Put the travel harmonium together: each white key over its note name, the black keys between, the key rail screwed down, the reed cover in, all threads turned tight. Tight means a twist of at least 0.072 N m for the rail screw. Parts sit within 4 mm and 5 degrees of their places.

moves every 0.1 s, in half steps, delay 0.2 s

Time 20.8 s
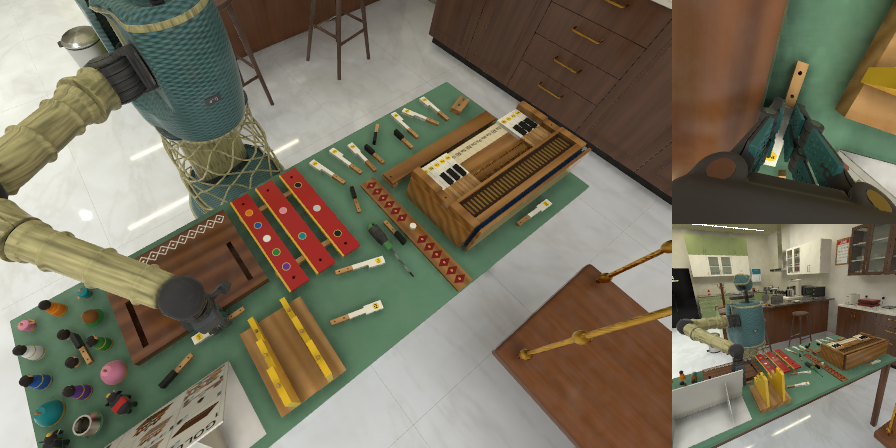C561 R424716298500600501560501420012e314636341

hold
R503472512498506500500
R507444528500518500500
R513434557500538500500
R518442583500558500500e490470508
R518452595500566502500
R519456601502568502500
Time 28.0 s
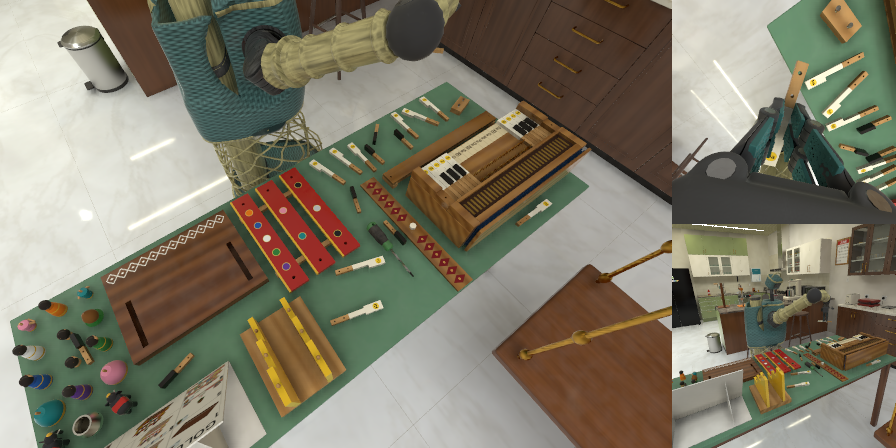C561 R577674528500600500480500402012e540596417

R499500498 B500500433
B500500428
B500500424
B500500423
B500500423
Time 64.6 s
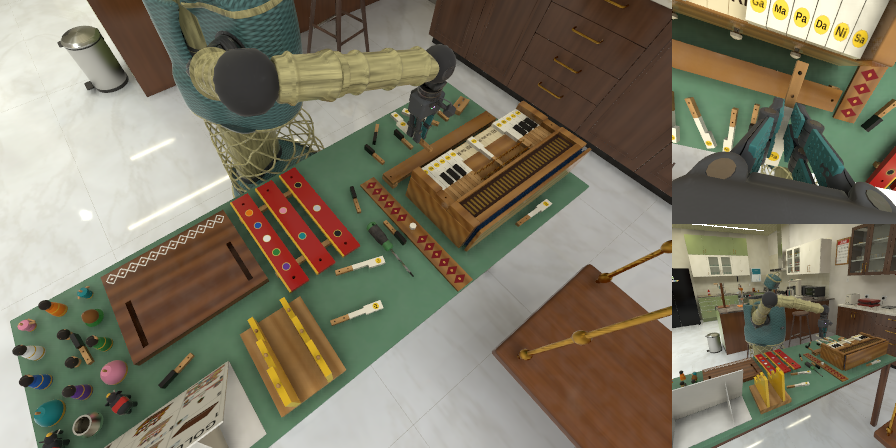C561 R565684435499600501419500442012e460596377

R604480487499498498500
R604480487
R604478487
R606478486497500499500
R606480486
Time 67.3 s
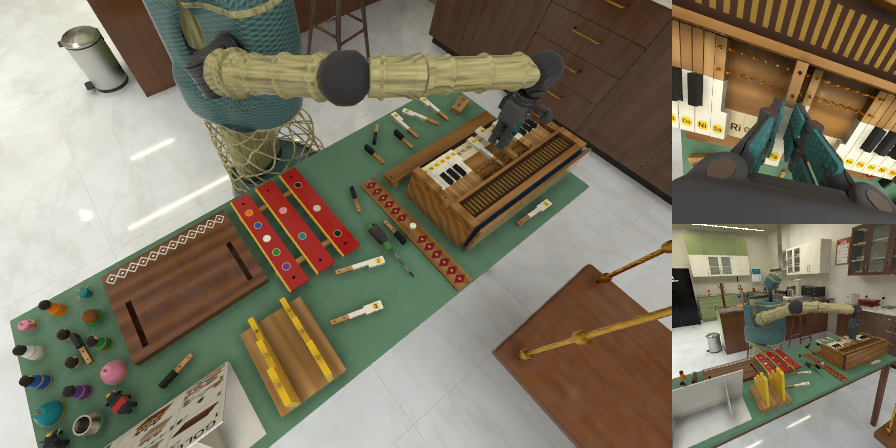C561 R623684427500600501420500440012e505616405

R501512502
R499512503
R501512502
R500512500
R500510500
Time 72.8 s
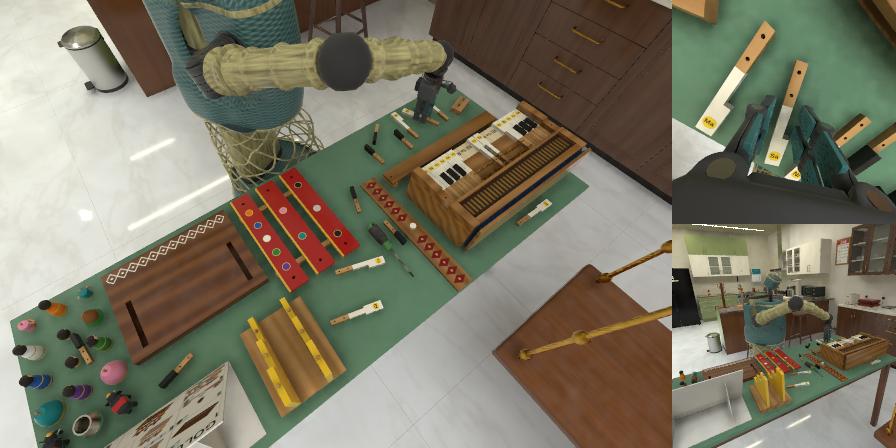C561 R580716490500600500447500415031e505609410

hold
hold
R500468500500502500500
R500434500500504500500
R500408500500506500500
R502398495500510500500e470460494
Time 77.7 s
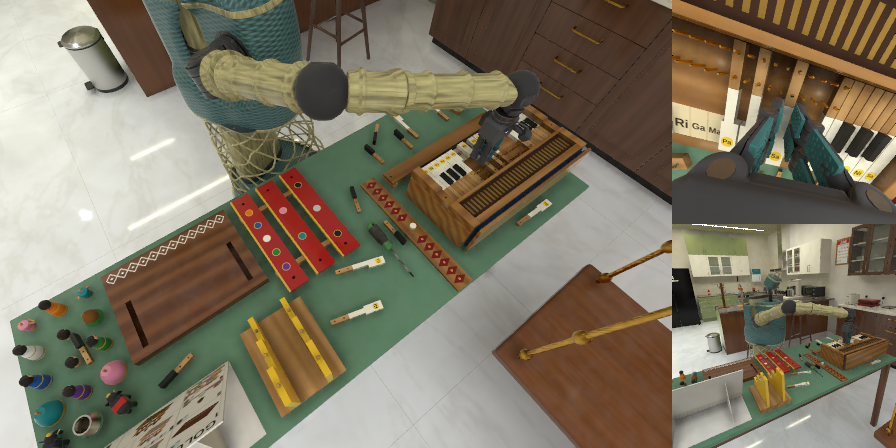C561 R609689417499600500420500440012e493614392

hold
hold
hold
R500468504
R499440513
R492440546499502498500
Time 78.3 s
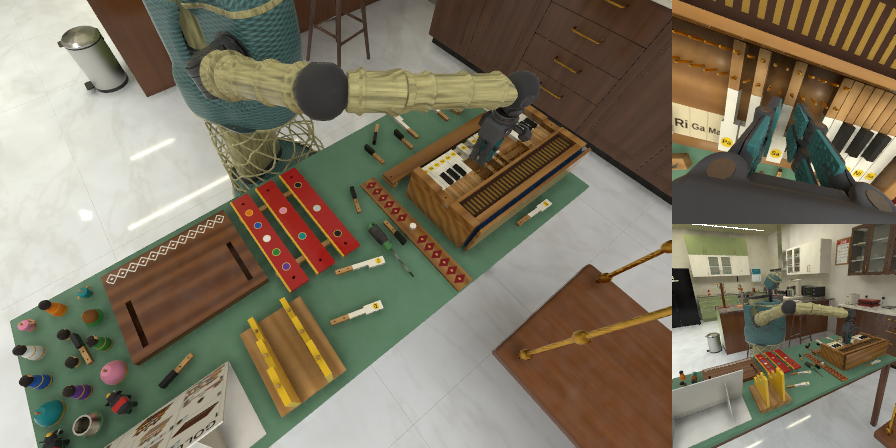C561 R609689417499600500420500440019e493614392

R485466580500502500529
R484498600498502501500
R482520605
R480532606500502500500
R480532606
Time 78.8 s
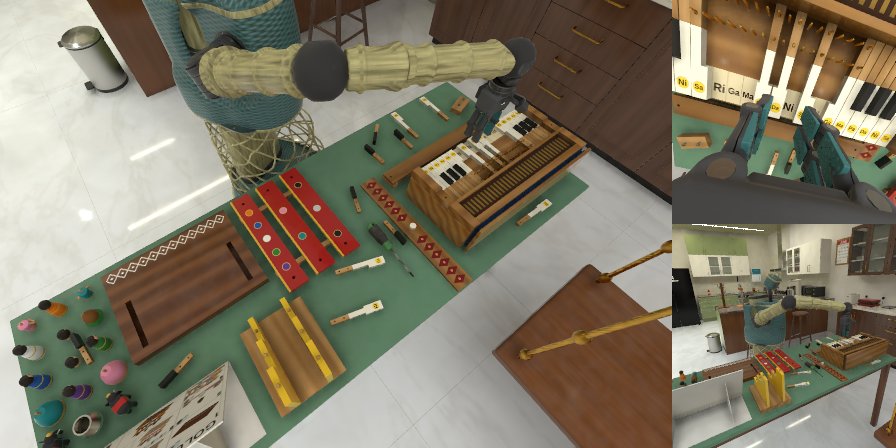C561 R606680435500600499419499441047e493606397

R482532605503502501500
R483532607
R482532605502502499500
R480532606
R481532608500502500500
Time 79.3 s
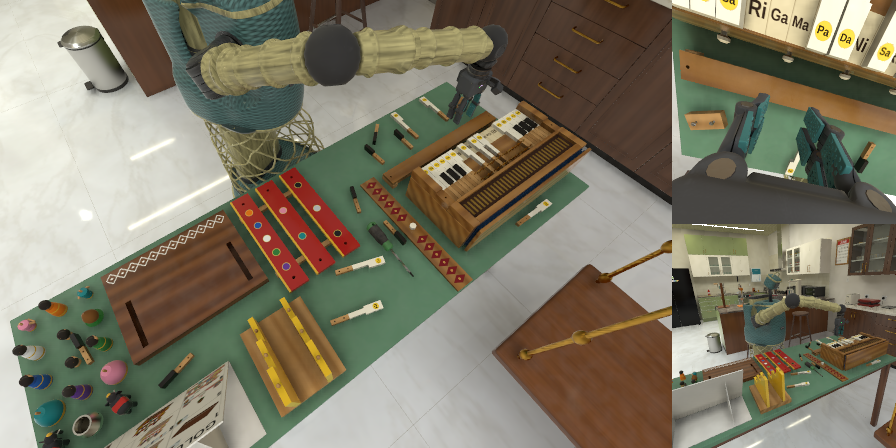C561 R601689464500600500418499443048e498603406

R482532605
R483530598502502499500
R484526587
R487520567
R492514548
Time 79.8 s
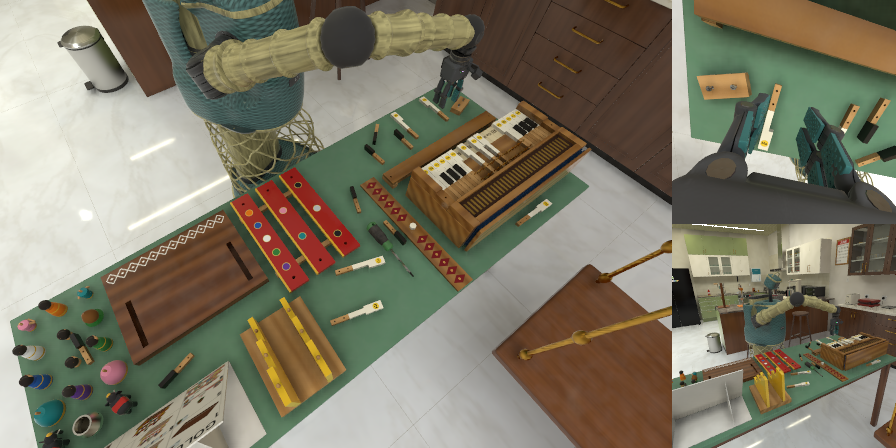C561 R596698492500600500417500444048e506602419

R496508523
R498502507
hold
hold
hold
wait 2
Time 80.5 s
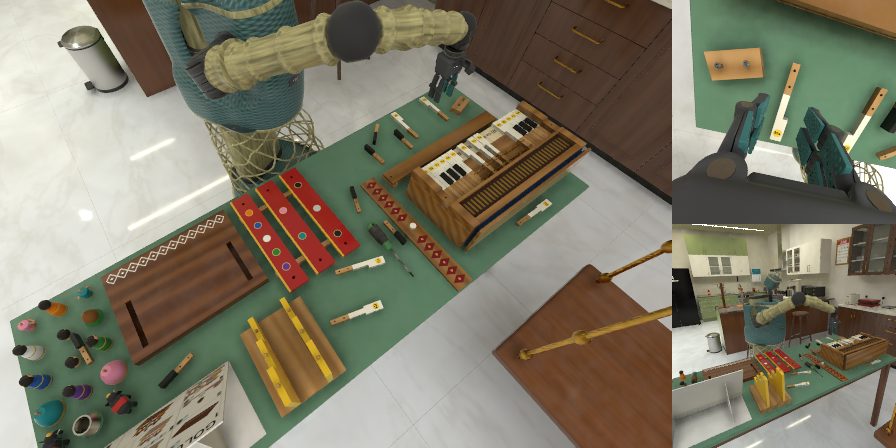C561 R594701501500600500417500444048e509603425

R500522500500500500484
R500546500
R500558500
R500554500
R501542502500502500500
R500530500
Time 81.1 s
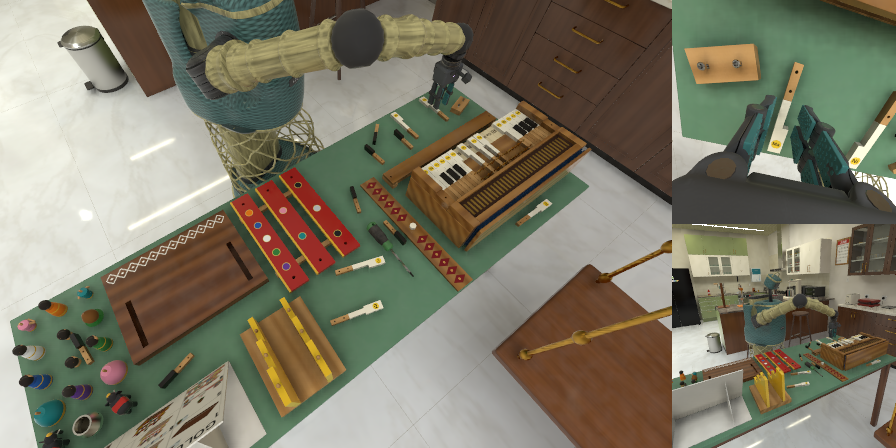C561 R594710501500600500417500444032e512606425

R500514500
hold
hold
R500500500500500500475
hold
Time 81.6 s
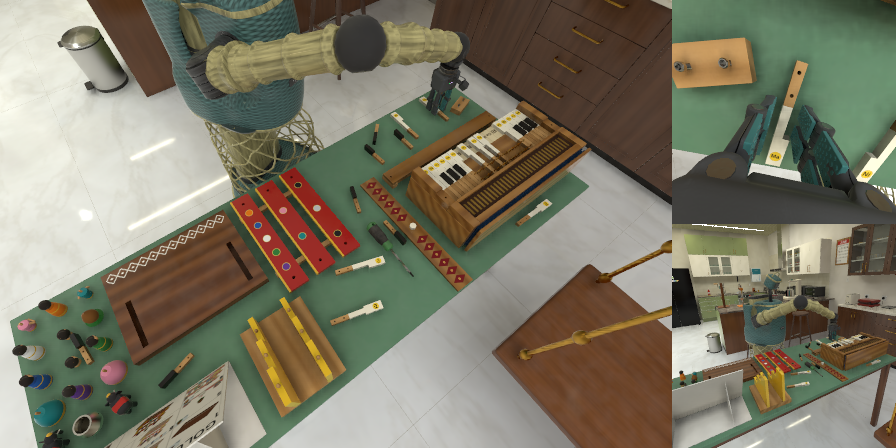C561 R594716501500600500416500445032e514610426

hold
hold
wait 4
R500468500
R500434500
R500408500500498500500
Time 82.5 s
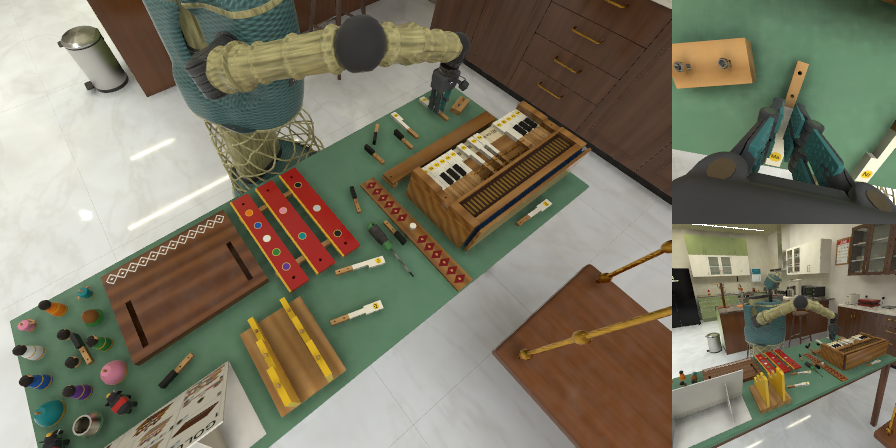C561 R594716501500600500416500445012e514610426

R501400497
R510398481
R518408461
R531432435
R541462416500498500500
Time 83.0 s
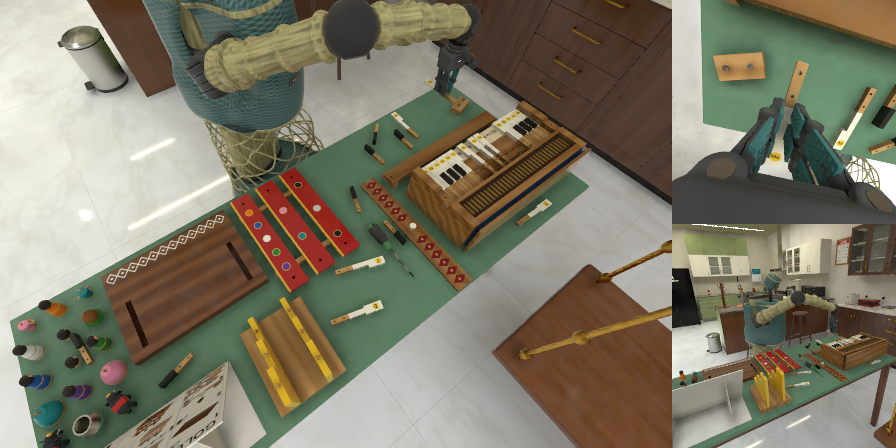C561 R595692500500600500417500444012e507600424

R548484405
R546492401498498501500
R546494401
R547492403
R547494403
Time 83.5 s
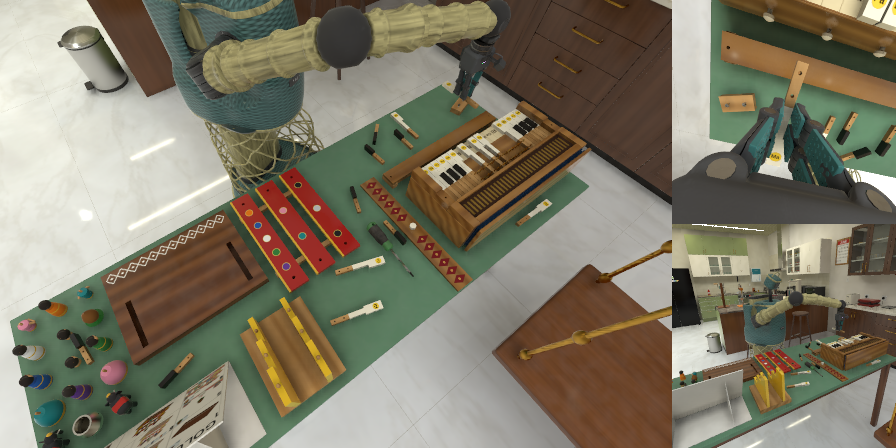C561 R606682477500600501418500443012e504602416

R547494403499498498500
R547494403
R547494403
R545496408
R539500421498498501500
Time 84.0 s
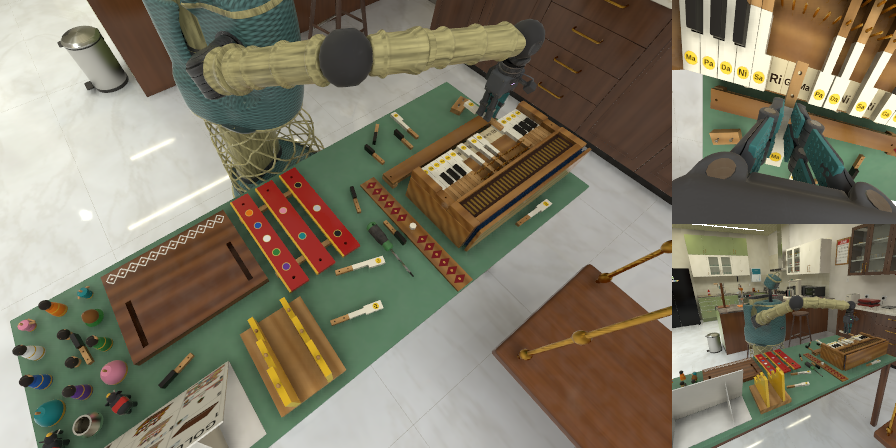C561 R619680450500600501418500442012e506609411

R528508445
R518516468
R508512486
hold
hold
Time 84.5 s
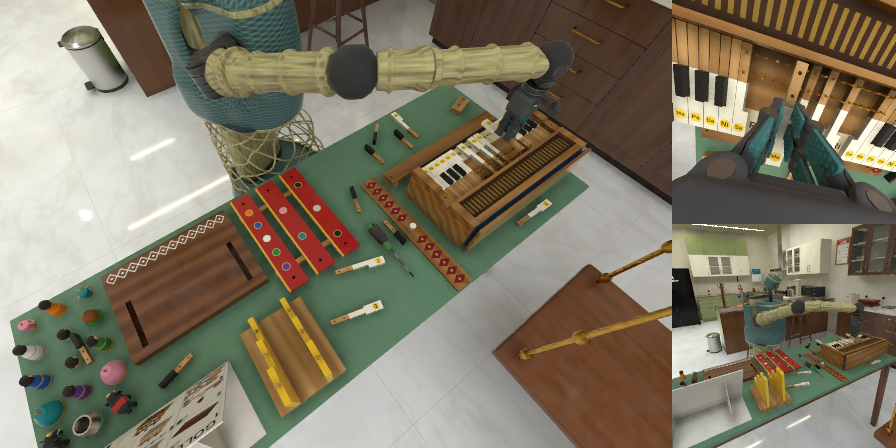C561 R628681432499600501419500442012e510617412

hold
hold
hold
R500498500
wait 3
R501502502
R499508503
R498510501
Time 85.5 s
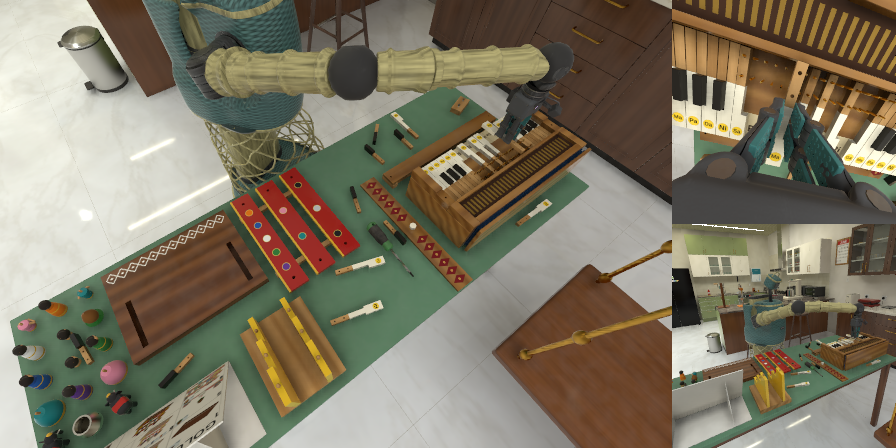C561 R629681431499600500419500442012e510618412

R500510500502500499500
R500510500
R500512500
R498510501
R499510503
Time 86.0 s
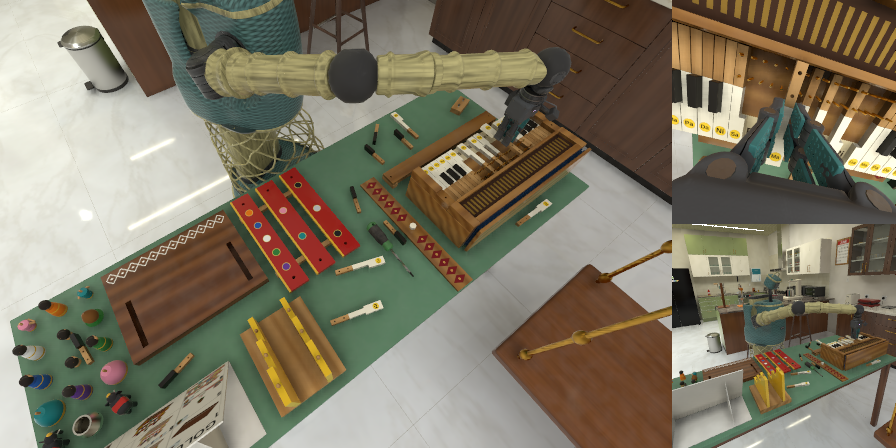C561 R629684431500600501419500442012e510619411

R501510502
R501510502
R500510500
R500510500
R500510500
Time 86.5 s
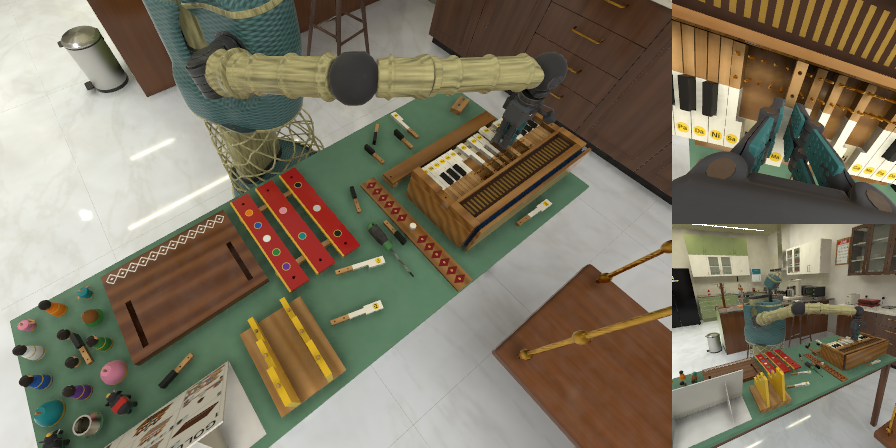C561 R629687431500600501419500442012e510620411

R498508501500498500500
R498504501
R500500500500498500500
R500500500
hold
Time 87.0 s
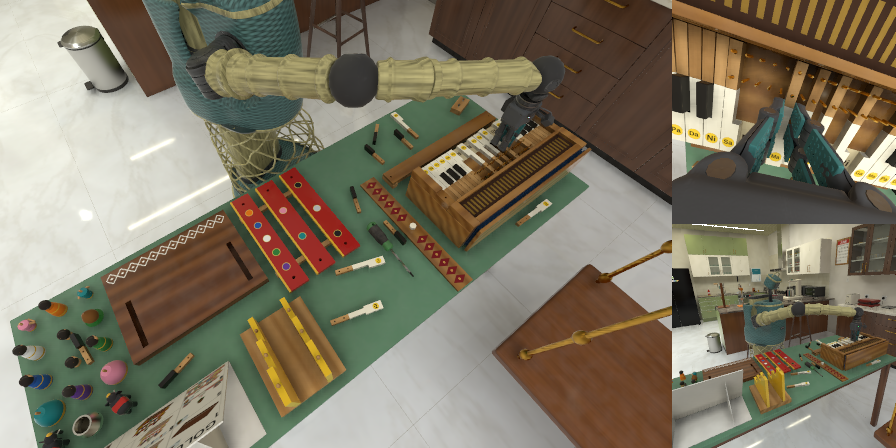C561 R628689431500600501419500441012e510621410

hold
R500498500500500500510
R500498500500500500507
hold
hold
hold
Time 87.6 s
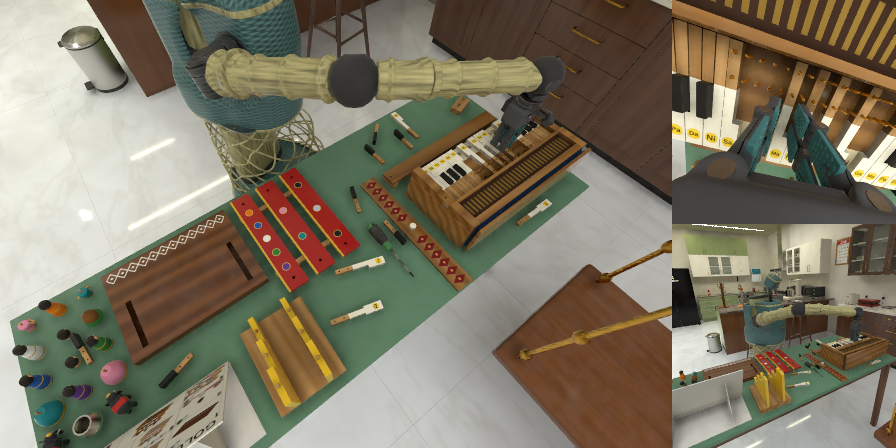C561 R628689431500600501420500440022e510621410

hold
R500470500500502500500
R497438499500508500500
R489414489499516498500
R476412477498524501529
R456436452500528500500
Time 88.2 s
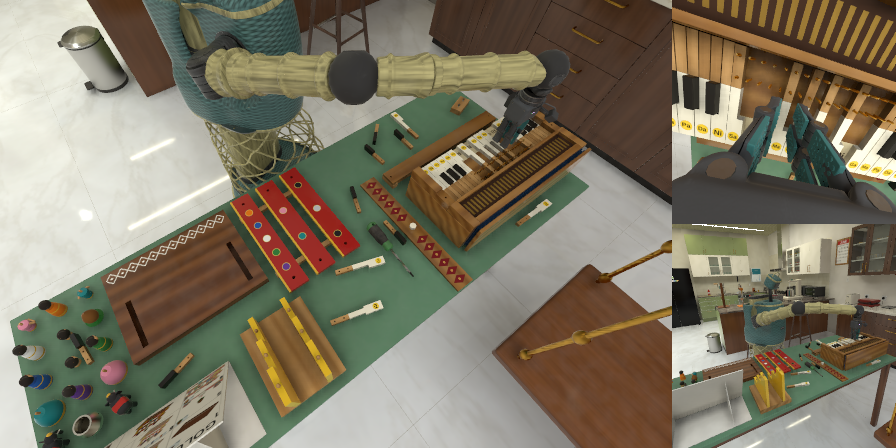C561 R628683431500600501418500443019e509618411

R440466433500530500500
R430490422500530500500
R428506422501528502500
R429512424501528502500
R427512420501530502500
